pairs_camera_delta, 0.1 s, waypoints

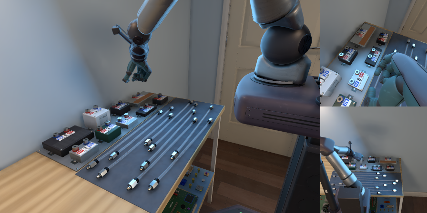R -122 -96 777, -46 79 40, 41 -21 88, 15, tips 17 26 106, 17 69 107, 6 43 74, -10 40 66, -22 39 60. Base. Camera 451, -3 -91 -40

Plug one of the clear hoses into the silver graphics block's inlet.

position x=-29 y=+30 z=-55 rotation rx=-0.1 ry=+1.4 rz=+0.1 grip=+1 thumb thumb_x=+0 thumb_y=+0 thumb_z=+0 index index_x=+0 index_y=+0 index_z=+0 middle middle_x=+0 middle_y=+0 middle_z=+0 ring ring_x=+0 ring_y=+0 ring_z=+0 little little_x=+0 little_y=+0 little_z=+0 | base forward=+0 left=+0 turn_left=+0.0
